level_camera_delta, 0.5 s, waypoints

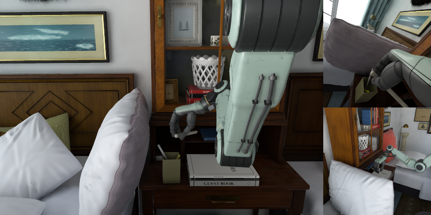R 66 396 1006, -28 96 -1, -87 -25 42, 10, tips 20 40 149, 28 70 149, 5 67 150, -16 63 145. Camera 626, 0 27 96, 100 1 0

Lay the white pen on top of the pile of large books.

R589618521501523472490t499520494i500490496m501494497r501498499
